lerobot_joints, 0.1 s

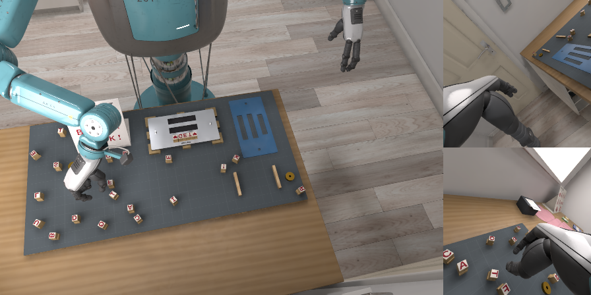R joints 76 37 -87 93 36 -95 127, 567 -256 77, 16 7 -99, 42 -91 1, 10, tips 15 29 124, 15 65 125, 6 43 73. L joints -23 40 56 131 65 -87 -4, 311 482 171, 0 0 -100, -100 0 0, 96, tips 15 12 123, 21 -106 124, 4 -106 125. Torso joints 295. Base. Camera 868 -30 876, -41 14 -90, 22 97 5
{"right_j1.pos": 75.6, "right_j2.pos": 36.6, "right_j3.pos": -86.8, "right_j4.pos": 93.2, "right_j5.pos": 35.6, "right_j6.pos": -95.1, "right_j7.pos": 127.1, "right_grip.pos": 11, "right_thumb_x.pos": 14.8, "right_thumb_y.pos": 28.8, "right_thumb_z.pos": 124.0, "right_index_x.pos": 15.0, "right_index_y.pos": 64.7, "right_index_z.pos": 125.2, "right_middle_x.pos": 6.2, "right_middle_y.pos": 43.0, "right_middle_z.pos": 73.4, "left_j1.pos": -23.2, "left_j2.pos": 40.0, "left_j3.pos": 56.5, "left_j4.pos": 130.6, "left_j5.pos": 65.1, "left_j6.pos": -87.2, "left_j7.pos": -3.8, "left_grip.pos": 100, "left_thumb_x.pos": 15.1, "left_thumb_y.pos": 11.9, "left_thumb_z.pos": 123.1, "left_index_x.pos": 21.2, "left_index_y.pos": -105.6, "left_index_z.pos": 124.3, "left_middle_x.pos": 4.1, "left_middle_y.pos": -106.2, "left_middle_z.pos": 125.3, "t1.pos": 295.3, "forward.pos": 0.0, "left.pos": 0.0, "turn_left.pos": 0.0}

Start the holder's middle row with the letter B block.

{"right_j1.pos": 75.6, "right_j2.pos": 34.7, "right_j3.pos": -83.4, "right_j4.pos": 79.2, "right_j5.pos": 36.4, "right_j6.pos": -94.9, "right_j7.pos": 131.1, "right_grip.pos": 11, "right_thumb_x.pos": 14.9, "right_thumb_y.pos": 28.5, "right_thumb_z.pos": 124.0, "right_index_x.pos": 14.8, "right_index_y.pos": 64.3, "right_index_z.pos": 125.1, "right_middle_x.pos": 6.2, "right_middle_y.pos": 43.8, "right_middle_z.pos": 74.1, "left_j1.pos": -23.1, "left_j2.pos": 40.0, "left_j3.pos": 56.5, "left_j4.pos": 130.6, "left_j5.pos": 65.2, "left_j6.pos": -87.3, "left_j7.pos": -3.8, "left_grip.pos": 100, "left_thumb_x.pos": 15.1, "left_thumb_y.pos": 11.9, "left_thumb_z.pos": 123.1, "left_index_x.pos": 21.2, "left_index_y.pos": -105.6, "left_index_z.pos": 124.3, "left_middle_x.pos": 4.1, "left_middle_y.pos": -106.1, "left_middle_z.pos": 125.3, "t1.pos": 294.9, "forward.pos": 0.0, "left.pos": 0.0, "turn_left.pos": 0.0}
